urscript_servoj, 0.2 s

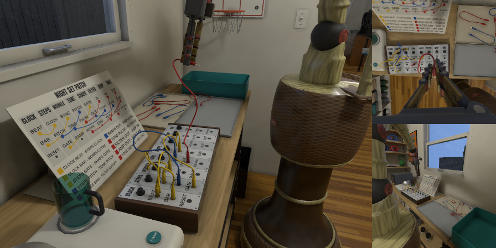R joints -25 8 30 78 -8 57 -134, 620 236 1178, 18 -5 -98, -29 -96 0, 8. Torso joints 287. Base. Camera 687 1012 1318, -7 -90 -42, -100 8 0
servoj([-0.4315, 0.1311, 0.5179, 1.3636, -0.1476, 0.9877, -2.3402])
rq_move(240)
set_torso([0.287])
set_base([0.000, 0.000, 0.0000])

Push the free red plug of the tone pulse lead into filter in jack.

servoj([-0.3638, 0.0710, 0.5782, 1.4626, -0.1565, 0.8726, -2.3890])
rq_move(255)
set_base([0.000, 0.000, 0.0002])
